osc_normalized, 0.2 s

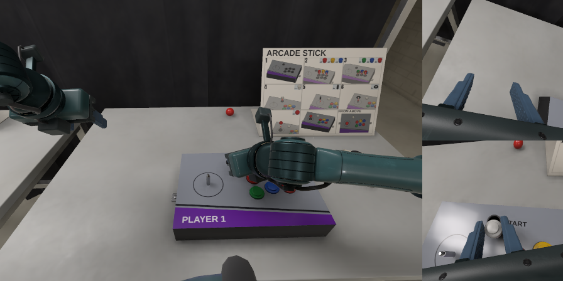R 467 -16 102, 67 34 -67, 45 -89 0, 27. L 436 329 200, 59 15 -79, 24 -97 0, 60. Base. Camera 113 10 455, 76 9 -65, 11 -99 0

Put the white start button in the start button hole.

[0.084, 0.042, -0.017, 0.000, 0.000, 0.000, 1.00, 0.000, 0.000, 0.000, 0.000, 0.000, 0.000, -0.09, 0.000, 0.000, 0.000]
